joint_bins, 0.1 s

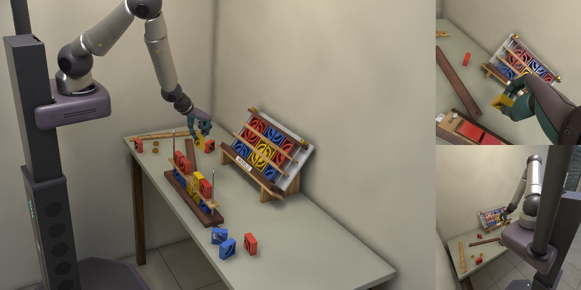R joints 56 52 27 122 -9 -23 -32, 460 -154 213, 4 0 -100, 100 -5 4, 18, tips 16 31 124, 24 64 125, 6 64 125, -10 43 55, -22 42 51. Torso joints 888. Base. Camera -373 -1467 960, 51 73 -45, 83 -56 4

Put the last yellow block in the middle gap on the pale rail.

144 129 131 129 117 132 127 10 128 128 128 128 128 128 128 128 128 128 128 128 128 128 128 128 128 128 128
